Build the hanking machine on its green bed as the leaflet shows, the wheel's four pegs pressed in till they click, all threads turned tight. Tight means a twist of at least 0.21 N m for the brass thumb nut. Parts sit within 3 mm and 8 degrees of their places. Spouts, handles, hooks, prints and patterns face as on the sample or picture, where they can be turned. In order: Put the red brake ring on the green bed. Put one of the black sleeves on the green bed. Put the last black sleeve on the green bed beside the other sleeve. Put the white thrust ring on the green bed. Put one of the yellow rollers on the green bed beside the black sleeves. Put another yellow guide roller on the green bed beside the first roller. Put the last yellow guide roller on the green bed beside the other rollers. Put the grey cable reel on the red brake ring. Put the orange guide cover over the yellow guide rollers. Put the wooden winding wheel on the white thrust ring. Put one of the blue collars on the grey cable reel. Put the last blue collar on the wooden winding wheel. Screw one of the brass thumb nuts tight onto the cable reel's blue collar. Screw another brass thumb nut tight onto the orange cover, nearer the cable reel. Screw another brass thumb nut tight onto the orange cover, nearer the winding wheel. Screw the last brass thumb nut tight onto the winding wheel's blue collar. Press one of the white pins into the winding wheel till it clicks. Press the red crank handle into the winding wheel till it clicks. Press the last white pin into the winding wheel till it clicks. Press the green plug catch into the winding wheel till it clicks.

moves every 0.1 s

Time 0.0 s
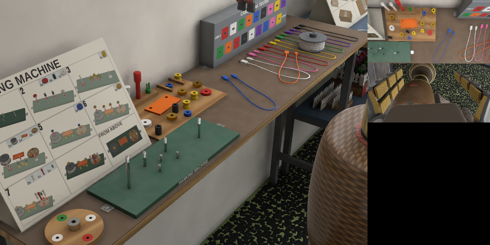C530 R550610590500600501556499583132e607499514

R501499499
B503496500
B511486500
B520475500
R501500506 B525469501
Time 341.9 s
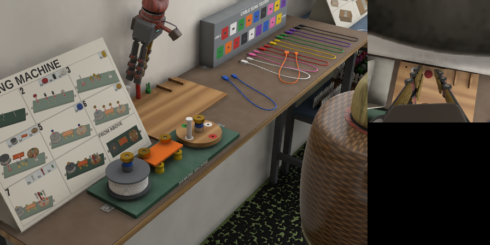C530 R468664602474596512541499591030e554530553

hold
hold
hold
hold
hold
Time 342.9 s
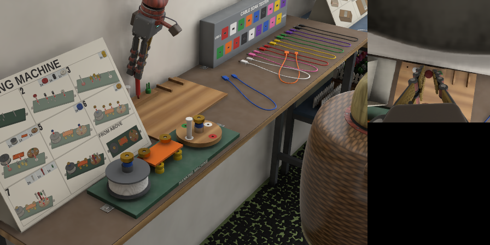C530 R468660602474596512541499591020e556529552

R502481500
R501481501
R501484501
R501491500
hold
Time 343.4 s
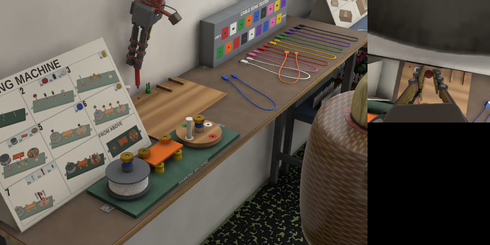C530 R468653602474596512541499591020e558525550

R502498500
hold
hold
hold
R501490500
R501482500
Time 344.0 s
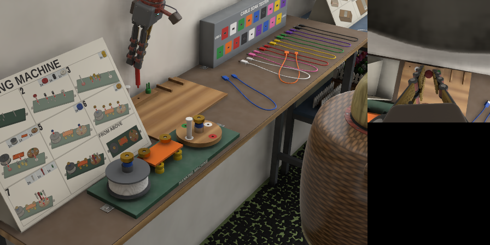C530 R468653602474596512541499591020e559525550

R503477499
R507478495
R515480485
R523483475
R532486465
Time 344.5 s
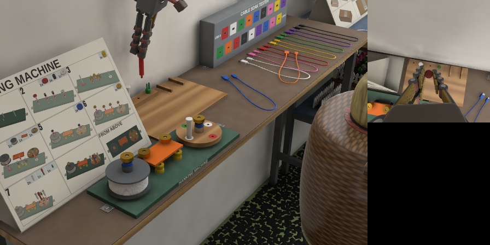C530 R473643596474596512541499591020e567518544

R538488460
R540491459
R540493458
R539494458498500499500
R538495458
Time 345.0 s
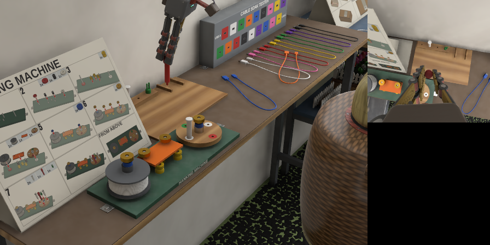C530 R492639575474596512541499591020e584508531

R539497459
R538499459
R537501461
R535504463
R533510465
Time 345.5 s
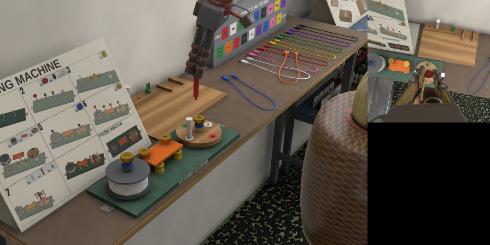C530 R511639554474596512541500591020e602504521

R529516469
R520523479
R511526489
R505522496
R503515499
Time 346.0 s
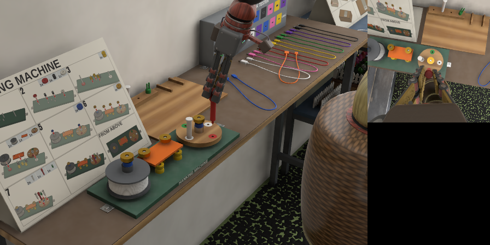C530 R519651545475596511541500591020e602505519

R502506500
hold
hold
R503502500
R503507499
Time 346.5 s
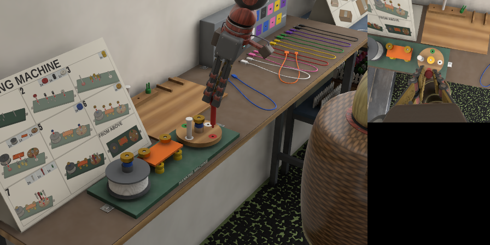C530 R520653544474596511540500591020e600506520

R504510499501500500500
R503509499
R502507500
R500505501500500500500
R499503501
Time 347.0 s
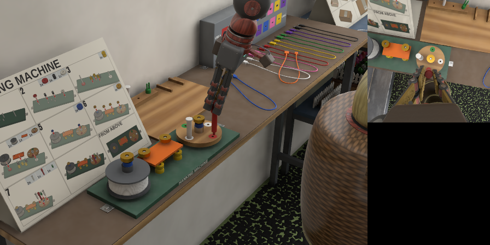C530 R520658544475596512540499591020e597508521

R499503501
R502504500501500501500
R504505499502500503500
R505504498502500503500e501505499
R503503498e498503500
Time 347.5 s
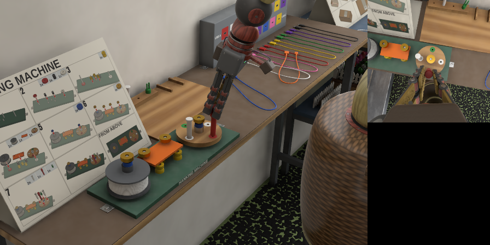C530 R520661544472595514541499591020e597509520

R502502499e496502501
Re496501501
hold
hold
hold
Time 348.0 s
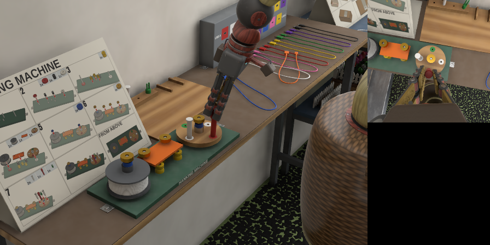C530 R520662544472595514541499591020e596510520

R502502500
R502504500
R503506500
R503509500
R504511500
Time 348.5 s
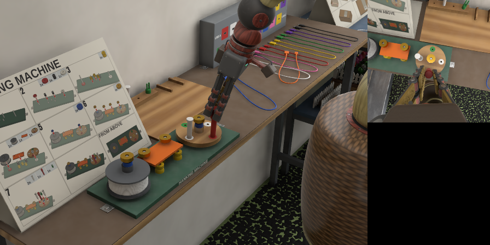C530 R520662544471595514541499591020e596511520

R504513500
R504513499
hold
R504513500
hold
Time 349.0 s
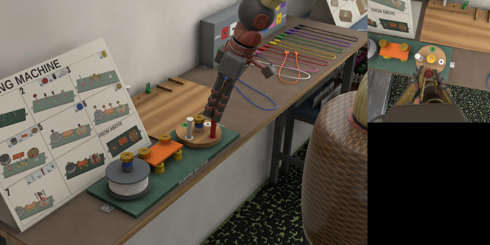C530 R520663544471594515541498591020e596511520

R504512500
R503509500
R502505501499500498500
R501501502498500496500
R499498503497500496510
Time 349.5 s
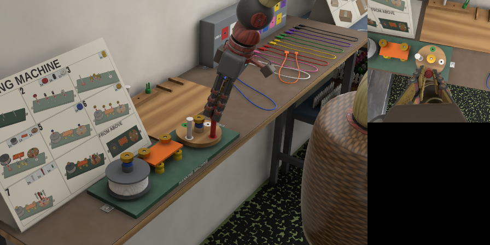C530 R520662544472595513540499591020e594510521

hold
R501498501
hold
hold
hold
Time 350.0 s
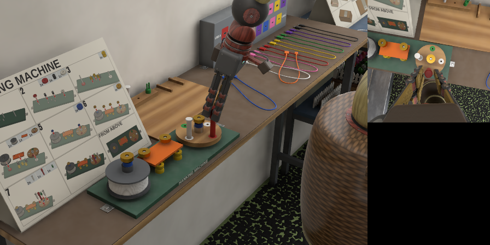C530 R520662544475596512540499591030e592509522

R500497501
R501491500
R501483500
R501477500
R500475502
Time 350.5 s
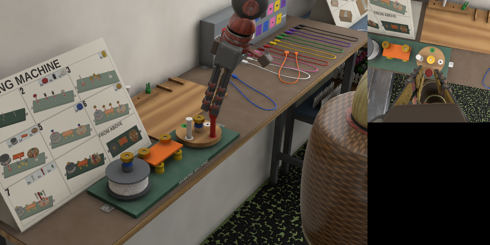C530 R520657544474596512541499591030e597506521

R493479508
R483484515
R471490525
R463494531500499500500
R459497535500498500500
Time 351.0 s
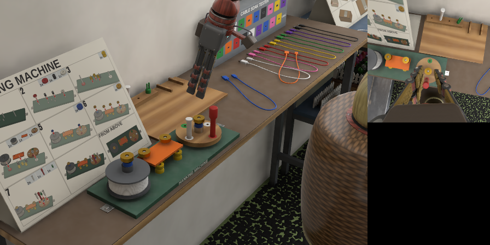C530 R509650553475596511540500592030e592506524

R459498536500497500500
R460499537
R459500536501498502500
R460501535501498502500
R460502535501498501500
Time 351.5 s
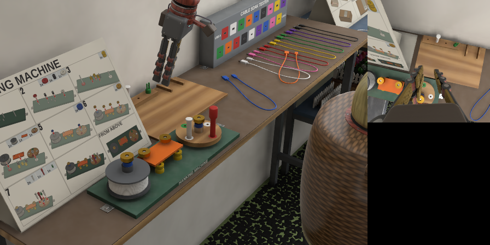C530 R486650572474596510536500593030e574513534

R461503534501498501500
R462504533501498501500
R465505531500498501500
R467506529
R474509524
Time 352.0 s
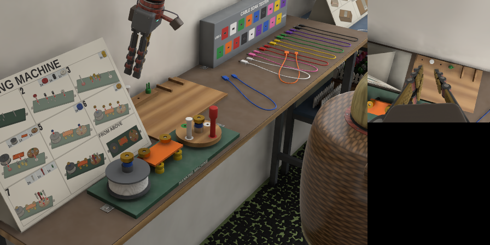C530 R466653589474596509533500594030e558523545

R481511517501499501500
R491511509
R498510502
R502505500
hold
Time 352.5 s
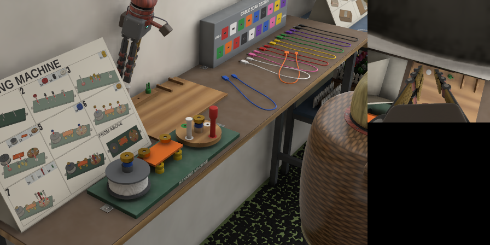C530 R461659593474596509532500595030e553529549

hold
hold
R501506500500500501500
R501513500
R502520500500500501500
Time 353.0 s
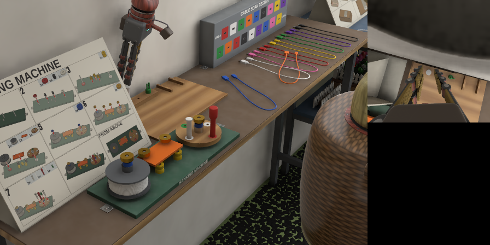C530 R461662593473596510532500595030e552530549

R502520500
R502517499
R501510500
hold
R502500500
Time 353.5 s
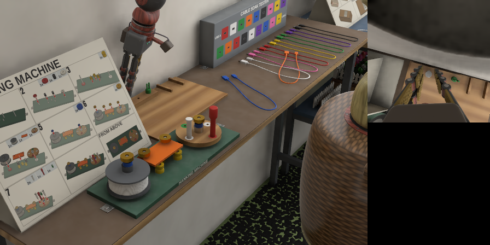C530 R461670593473596510532500595030e549534551

hold
R502498500500500500470
hold
hold
hold
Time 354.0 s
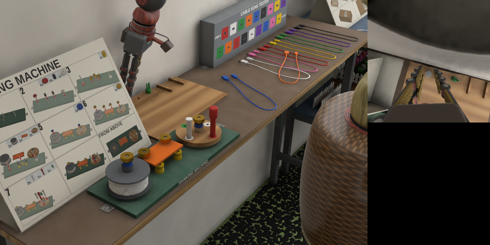C530 R461670593473596510532500595026e549534551

hold
hold
hold
hold
hold
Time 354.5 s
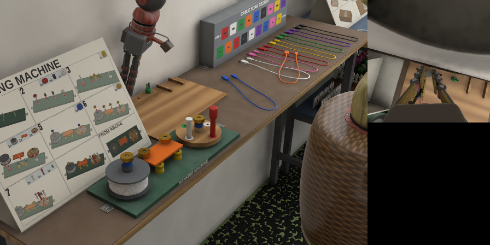C530 R461670593473596510532500595015e549534551

hold
R501496500
R501492500
R502488500
R502485500
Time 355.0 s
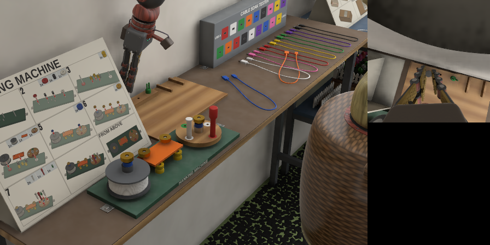C530 R461667593473596510532500595014e550532550

R501482500
R501479501
R501481501
R501485500
R501491500
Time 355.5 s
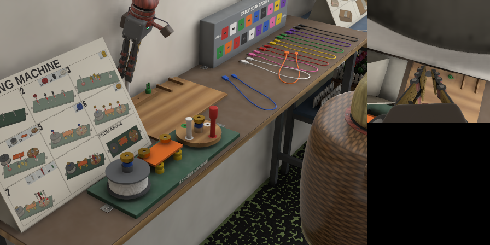C530 R461659593473596510532500595014e553528549

hold
hold
hold
R505492498
R511485495
R522480488500499501500
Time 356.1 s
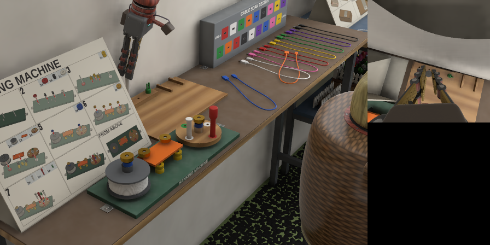C530 R462656592472596510532500595014e556526547

R533481482499498500500
R541482476499496499500
R545483474499495499500
R547485473500495499500
R548486473499495499500
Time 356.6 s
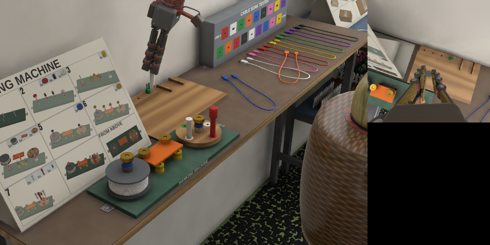C530 R482648580471595508526500596014e573514538

R548487472499495498500
R548488472499495498500
R546490473499495499500
R544491475499495499500
R539493478
